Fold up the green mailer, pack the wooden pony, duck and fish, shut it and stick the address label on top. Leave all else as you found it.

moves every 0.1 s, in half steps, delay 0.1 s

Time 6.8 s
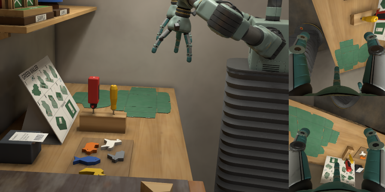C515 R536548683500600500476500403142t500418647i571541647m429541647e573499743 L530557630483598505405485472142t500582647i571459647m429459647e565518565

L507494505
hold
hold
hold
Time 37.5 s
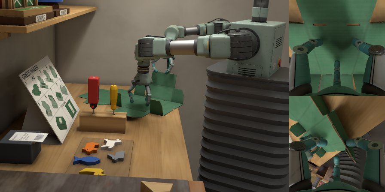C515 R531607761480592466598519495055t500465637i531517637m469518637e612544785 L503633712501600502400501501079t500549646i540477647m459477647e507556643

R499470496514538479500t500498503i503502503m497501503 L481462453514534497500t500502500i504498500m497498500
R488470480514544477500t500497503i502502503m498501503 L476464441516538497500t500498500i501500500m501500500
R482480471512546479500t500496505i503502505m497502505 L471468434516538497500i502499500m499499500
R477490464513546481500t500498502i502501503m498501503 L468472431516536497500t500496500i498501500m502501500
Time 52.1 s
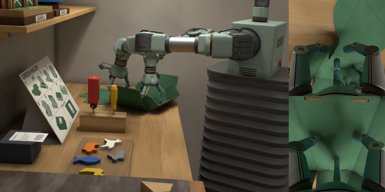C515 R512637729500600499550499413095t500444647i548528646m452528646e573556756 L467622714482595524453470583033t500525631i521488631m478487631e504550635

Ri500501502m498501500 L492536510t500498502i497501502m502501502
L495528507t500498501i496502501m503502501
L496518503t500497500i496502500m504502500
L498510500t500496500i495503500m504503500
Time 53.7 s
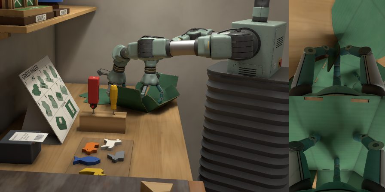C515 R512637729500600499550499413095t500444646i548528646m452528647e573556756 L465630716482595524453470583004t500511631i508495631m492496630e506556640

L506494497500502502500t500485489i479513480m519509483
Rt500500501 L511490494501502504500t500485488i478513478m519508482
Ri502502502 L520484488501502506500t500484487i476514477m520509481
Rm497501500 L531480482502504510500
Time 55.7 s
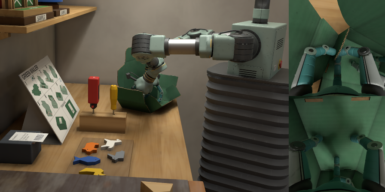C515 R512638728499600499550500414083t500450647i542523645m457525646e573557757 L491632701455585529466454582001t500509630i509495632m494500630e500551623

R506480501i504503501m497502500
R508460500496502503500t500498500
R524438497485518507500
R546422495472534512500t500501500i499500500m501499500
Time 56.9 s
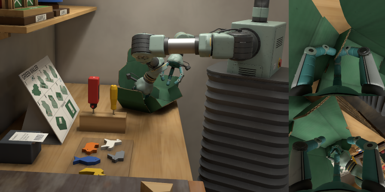C515 R538608724471583452500449414060t500460646i532518646m468518646e614558784 L492632701455585529466454582001t500509630i509495632m494500630e500551623

R565498510436536498500t500501499i500500499m500500499
R556506518441532499500t500500499i502501500m498501500 Li474513473
R541508521451524499500t500503499i496498499m504498499
R528508517465518499500t500498500i502501500m498501500
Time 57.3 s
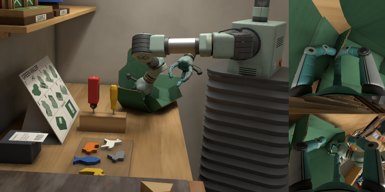C515 R549608726459562433483422439065t500459645i535520646m465520646e638567787 L492632701455585529466454582001t500509630i509495632m494500630e500551623

R514504509480510500500t500502500i496498499m504498499
Rt500506499i492496498m508495498
Rt500509498i490494497m510494497
Rt500496499i505503500m495503500
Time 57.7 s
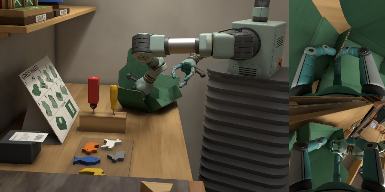C515 R551608728455553428480416450054t500463645i529517644m471517644e646570786 L492632701455585529466454582001t500509630i509495632m494500630e500551623

Rt500493500
hold
hold
hold
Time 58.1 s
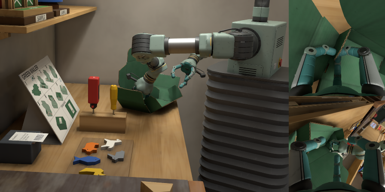C515 R551608728455553428480416450067t500458644i536521645m464521644e646570786 L492632701455585529466454582001t500509630i509495632m494500630e500551623

R498498492
hold
hold
hold
hold
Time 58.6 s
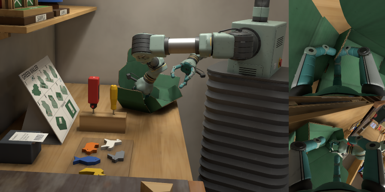C515 R551608727455553428480416450067t500458644i536521645m464521644e646570786 L492632701455585529466454582001t500509630i509495632m494500630e500551623

R506514501500496500500
R509528504500494502500
R503532506 Lt500486491i474513472
R493524507
R479510508499502496500
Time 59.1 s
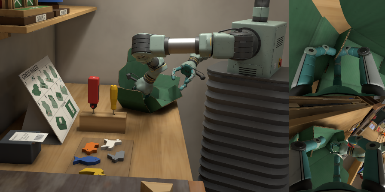C515 R552612728456553427482415450067t500458644i536521645m464521644e646572786 L492632701455585529466454582001t500509630i509495632m494500630e500551623

R467498510496506491500
R456490515493510485500
R450488518488514480500
R445492519485518476500
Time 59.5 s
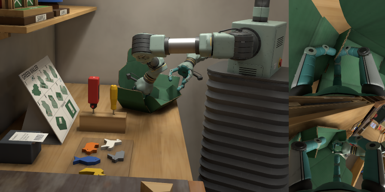C515 R548613730457553427477415452066t500461644i536521645m464521644e642573785 L492632701455585529466454582001t500509630i509495632m494500630e500551623

R441496522484520472500t500496501
R441500522484520472500t500495501
R444506525484522470500t500494501
R446514529479534467500t500494501
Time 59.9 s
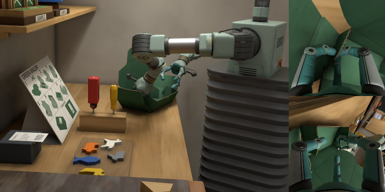C515 R538612734457553427460416463065t500461644i536521645m464521644e633573785 L492632701455585529466454582001t500509630i509495632m494500630e500551623

R449520532474546460500t500494501 Li474513471
R455524533469556453500t500493501
R461526532466558450500
R470528526463552448500t500492501
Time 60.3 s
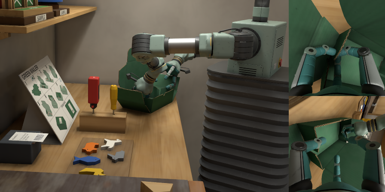C515 R529614740452553430436424487066t500461644i536521645m464521644e627574784 L492632701455585529467454582001t500509630i509495632m494500630e500551623

R479528520464542450500t500491501 Lt500490494i478510479m515507485
R484530511469526455500 Lt500497498i491504494m506503495
R489528504475510464500t500491501 Lt500501500i500500501m499500500
R492524500483500477500 L501504496t500502500i502499500m498499500
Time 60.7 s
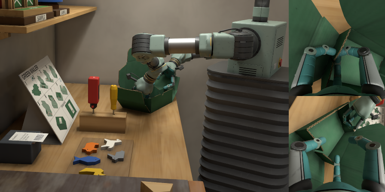C515 R525617744450553431417447519066t500460644i536521645m464521644e624574783 L492632701455585529467454582001t500509631i509495632m494500630e500551623

Rt500491502 L503500495t500500499i500499500m500499500
Rt500491501 L509486492t500501500i501499500m499499500
Rt500492501m495499500 L516472489t500503500i503497500m497498500
Rm494498500 L523454483t500512501i511493500m488491501
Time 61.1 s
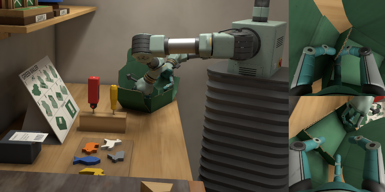C515 R523618744456553427412458523066t500457644i536521645m468523644e619574782 L492632700456585529466454582005t500511631i511494633m493499631e500551623

Rm493498500 L527440483502498498500t500503501i504498500m494495501
Rm492498501 L522420490508484488500t500509501i508496500m490492502
Rt500494501m491497501 L514404499516468477500t500503501i502499500m496496501
Rm491497501 L507398497522454467500t500509501i506496500m492494501
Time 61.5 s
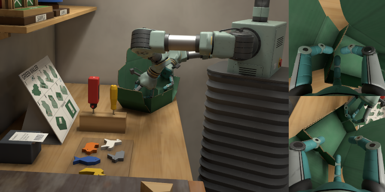C515 R523618744456553428412458523067t500457644i536521645m468523644e619574782 L496623698456585529464454581022t500519632i518490633m484492632e500545620

Rm490497501 L503402485525446461500t500503500i502499500m497498500
Rm489496501 L502414467525444459500t500506500i506497500m494496500
L499426453525444459500t500502500i502499500m498499500
Rt500495501m488496501 L496444438521442459500t500505500i505497500m495497500
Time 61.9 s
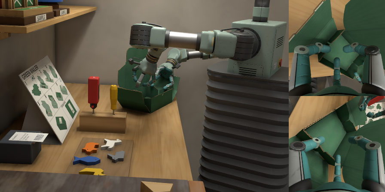C515 R523618744456553428412457523067t500457644i536521645m467522644e619574782 L497607696466589530433455559036t500526633i522487633m478487633e499540612

Rm488496501 L492460426520442457500t500502500i502499500m498499500
Rm487496501 L488476417518442456500t500505502i505497502m495497502
L482490408516442456500i505497504m495497504
Rt500496501m486496501 L477508403514442457500t500504504e518530391
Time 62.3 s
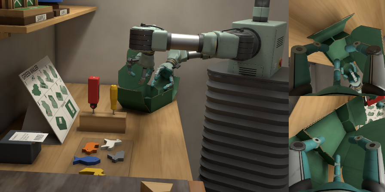C515 R523618744455553428413457522067t500457644i536521645m467521644e619574782 L497599685479592531409470527045t500531633i527485633m474485633e498541597

L473522401512442457500t500503502i503498504m496498504
Rm485497501 L473538403510442455500t500503503i503498503m497498503
L475550411508442456500t500503503i502499503m498499503
L481560424506444458500t500504505i503498504m498498504
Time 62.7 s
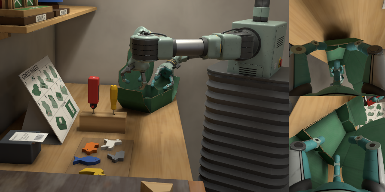C515 R523618744455553428413457522067t500457644i536521645m466520644e619574782 L493602668492594534400494492057t500535637i532482638m468482638e502547578

Rt500497501m485498501 L489564443505450460500t500503503i502499503m498499503
Rm484498500 L495556464502462469500t500502503i502499503m498499503
L500544482500474478500
Rt500497500m484498500 L501524494500484488500
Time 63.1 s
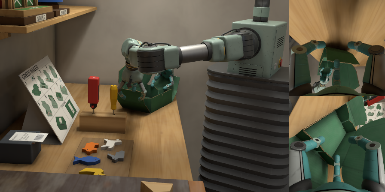C515 R523618744455553428413456522067t500457645i536521645m466520644e619574782 L490613657504593536409518463064t500539642i535480642m465480642e506554568

L502510498t500501500
Rt500498500m483498501 Lt500501500
Rm483498500
Rt500498500m482498500
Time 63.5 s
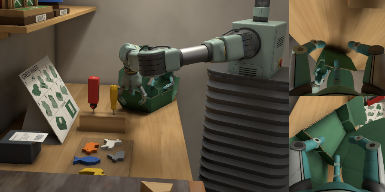C515 R523618744455553428413456522067t500457644i536521645m466520644e619574782 L490616656506593536413523457066t500540643i536479643m464480643e507556568

hold
Rt500498500
Rm482499500
Rt500499500m481499500 L501498504
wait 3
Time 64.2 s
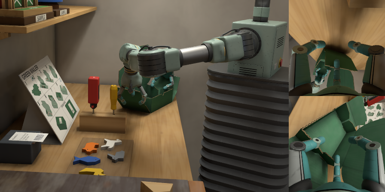C515 R523618744455553428413456522067t500458644i536521645m465521644e619574782 L490616656506593536413523457066t500541643i536479643m464480643e507556568

Rm480499500 L513524526504500499500
Rm480499501 L528544552509502496500
L543536575525504491500
Rt500500501 L549510584538506486500
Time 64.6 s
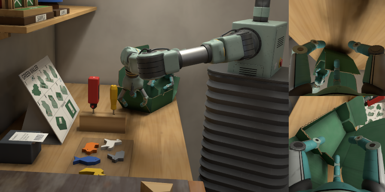C515 R523618744455553428413456522067t500458644i536521645m465521644e619574782 L493620661508592539413525458066t500541643i536479643m464480643e506559570

L551490586544508485500
Rm480498500 L553486583540508488500e505542515
L551490582535506493500
Rt500500499m480498500 L548496580528504499500
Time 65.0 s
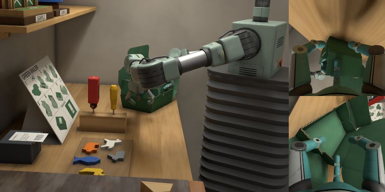C515 R523618744455553428413456522067t500458645i536521645m464521644e619574782 L502620676516579559414540470066t500541643i536479643m465480643e507567573

Rm480498500 L545502577517502505500
L540504570506500511500m499498500
L528502550500498510500
Rm480497500
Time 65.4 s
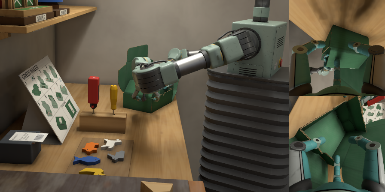C515 R523618744455553428413455522068t500459644i536521645m464522644e619574782 L509620688515574566412541475064t500541643i536479643m467482642e507573579

L506500511m497496501
hold
Rm480496500 Lm497496501
Lm497496502
Rt500499501 L505506507491498506500m497496502
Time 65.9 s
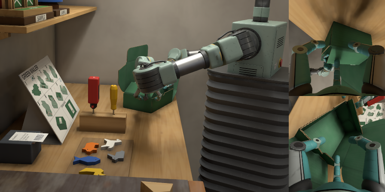C515 R523618744455553428413455522068t500459644i536521645m464522644e619574782 L510620690513574566412539474065t500541643i536479643m465480642e506574582

L512514520481492516500
Rm481496500 L516520528470488524500
L513526526465484529500
Rm481495500 L508528521461484530500t500498500i497501500m503502500
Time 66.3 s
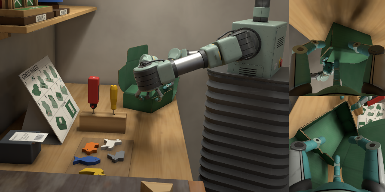C515 R523618744455553428413455522068t500458644i536521645m463522644e619574782 L511621692506579560410531468067t500541643i536479643m463478643e505573587

L503532514459484528500t500494499i492505498m510507498
L500532510458484524500i493504498m509507498e486466607
L497534507455484519500m506505499e491462612
L496536503452484515500t500496499m502503499e497464613
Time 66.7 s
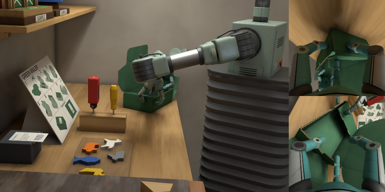C515 R523618744455553428413455522068t500458644i536521645m463522644e619574782 L512627695488590541411508456057t500538642i530483642m468480643e502569603

Rm482494500 L496538501452484513500t500496498i499501499m500501499e506470613
L497538496454486513500i499502499e510472604
L498538492456488515500i498502499m502500499e517482599
Rt500500499 L498532490462490514500t500498499i497502499m504501499e519486586
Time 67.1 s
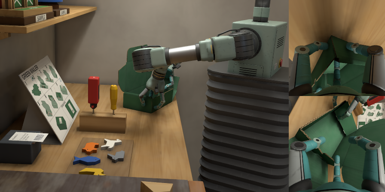C515 R523618744455553428413455522068t500458644i536521645m464522644e619574782 L511633694477596514415487449052t500534641i528484641m470483641e502563621

L498528488466490513500t500500499i499500499m503502498
L500518488471492510500t500500499
Rm481494500 L502510487478494504500i500499499
L504504487486496501500t500499499i500500499m502502498
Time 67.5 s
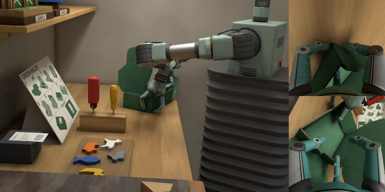C515 R523618744455553428413455522067t500459643i536521645m464522644e619574782 L511638692470595493420470448048t500533639i526485639m472484640e505561634

L503504485492498500500t500498498i499501498m504502498
Rt500500501m481493500 L503504485t500497498i497502498m506502498
L504502487t500496497i497502497m508503497
L504502487502500498500i496502497m509504496
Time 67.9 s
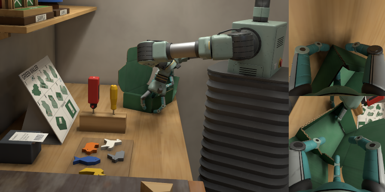C515 R523618744454553428413455522067t500459644i536521645m464521644e619574782 L512638691469594486421466449046t500531637i524486637m470484638e506560637

L504502489507502495500t500497497i495503494m512505492
Rt500499500 L502502489515504491500t500495494i494503492m513506490
L500500492522506488500t500495494
L498500492528506484500t500493497i496502498m510506496
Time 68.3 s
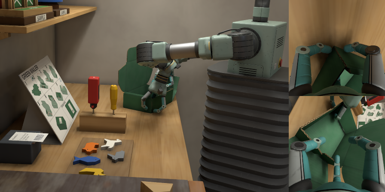C515 R523618745454553428413455522067t500459644i536521645m464521644e619574782 L512639690471595490419470449035t500527633i519489631m476485633e505561634

L498498492529506482500t500496501i499501502m508506498
L498498490529506482500
L498496492530506484500t500498500i499501500m509506495
L498496492528506484500i498501499m510507494
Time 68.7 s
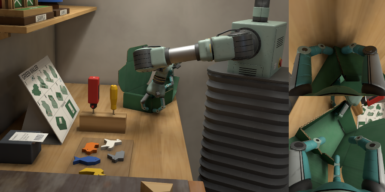C515 R523618744455553428413455522067t500459644i536521645m464521644e619574782 L512639690480598505416485449029t500521631i516490630m476485634e502565623

L499496494528506484500t500498499
L499496494526506485500t500497499i498502499m511508493
Rt500499500 L499496494526506487500i498502499m512508493
L499496494524506487500t500496499i497502499m513508492
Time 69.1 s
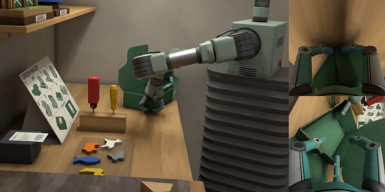C515 R523618745454553428413455522067t500459644i536521645m464521644e619574782 L513639690489597520413500450028t500521631i515491629m476485635e502570611

Rm480493499 L499496494524506489500t500496498i497502498m514509491
L499496496524506489500t500496498i496503498m515509490
L499494496524506489500t500495498m516510489
Rm480494500 L499494496522506490500i496504498m516510488
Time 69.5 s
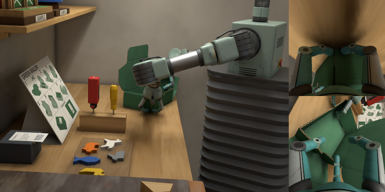C515 R523618744454553428413455522067t500458644i536521645m464521644e619574782 L513640690496595532412512454027t500520630i514491629m476486636e503574603

L499494496520504490500t500494498i495504497
L498494498517504491500t500493497i494505496m514510489
L500494498
Lt500492497i493506495m515511488
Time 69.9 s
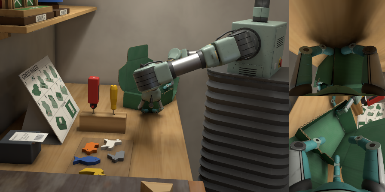C515 R523618744454553428413455522067t500458644i536521645m464521644e619574782 L513639690502591542412522458025t500520630i514491630m480486634e505577596

hold
Lt500492496i492507493m515512487
Rt500499501 Lt500491496i491507492m516513486
hold
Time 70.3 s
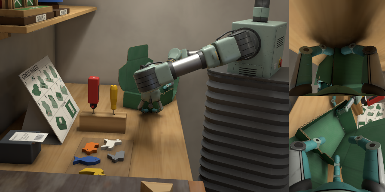C515 R523618744454553429413455522067t500458644i536521645m464521644e619574782 L513639690504590544412524459025t500520630i514491630m480486634e505578595

Lt500490496i490508492
Lt500490495i489509491m517513485
hold
Rt500499500 L500496498t500489495i490509491m518513484
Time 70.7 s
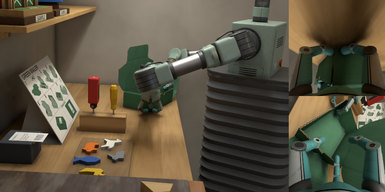C515 R523618744454553429413455522067t500458645i536521645m464521644e619574782 L513639690503590544412524459023t500520630i513492629m480488634e505578595

Lm519512483
Rm481494500 L500496498
Lt500489495i490509491m520511482
Lm521512481
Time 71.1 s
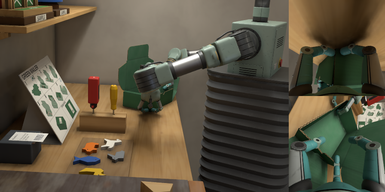C515 R523618744454553429413455522068t500458645i536521645m463521645e619574782 L513639690504590544412524459020t500518629i512493628m481490634e505577595

Lt500489494i489510490
Rt500499500 Lt500488494i489511489m522512480
L502498500498500502500
Rt500499499 L502500502478496512500t500487493i488512488m522512479
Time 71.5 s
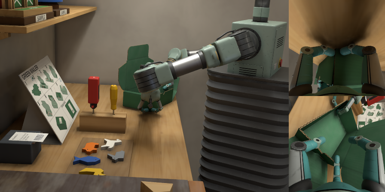C515 R523618744454553429413455522068t500459645i536521645m463521645e619574782 L512639690504590544412524459019t500518629i512493628m481490633e505577595

Rm482494499 L504502501456490525500m523512478
L503502504441486534500
L503502506438486538500t500490494i491507492m515510486e490430657
L503500504438486537500t500493496i496503498m510508491
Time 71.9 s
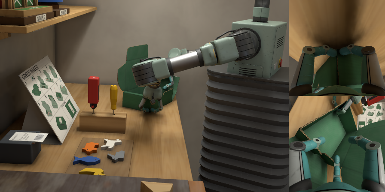C515 R523618744454553429414455522068t500458643i536521645m463521645e619574782 L513640689492596525413505452012t500516629i509498625m487492630e503572607

Rm483494500 L500496502444486535500t500495497i498501500m506504495
Rm484493500 L500490500458490526500t500498498i499499500m502501499
L500488498473494517500t500499501i502494506m499499503
Rt500499501 L498490498t500494498i496497502m505503499e510478541
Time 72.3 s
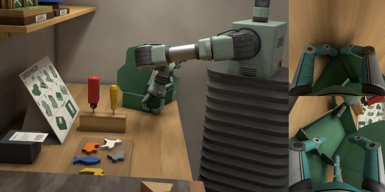C515 R523618745454553429414455522068t500458643i536521645m463521645e619574782 L512640689472596492419472449012t500517631i510499626m487493628e504562632

Lt500489494i491502497m510507494
L498496498504500497500t500487491i488506491m514510489
Rm485493500 L498498498511502494500
L498498500518504490500
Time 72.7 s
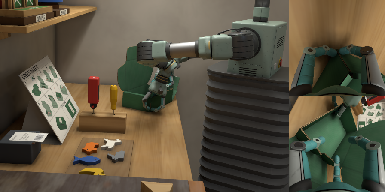C515 R523618745454553429413455522068t500458644i536521645m463521645e619574782 L512639689469594487420467450010t500515632i508495628m488492630e505559636

Rt500500501 L500498500524506487500
Rt500500501 L500498500528506484500t500488491i488507490m514510487
Rt500501500m486492500 L500498500530508484500t500486490i486508488m516511485
Rt500500499 L500498500530508484500t500485489i484509486m518512482
